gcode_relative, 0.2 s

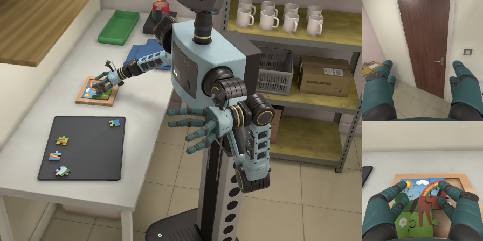R 249 -659 55, 75 -40 -52, -50 -87 -5, 59, tips 19 -38 131, 19 38 131, -19 38 131, -19 -38 131. L 359 472 627, 99 -8 -7, -9 -99 -12, 112, tips 19 66 131, 19 -66 131, -19 -66 131, -19 66 131. Base. Camera 802 1316 1381, -37 -71 -60, -90 43 4

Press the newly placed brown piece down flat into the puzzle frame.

T1 G91 G1 X-0.1 Y0.4 Z0.3 A0.0 B0.0 C0.0 S59.8
T2 G91 G1 X-0.1 Y0.6 Z-0.2
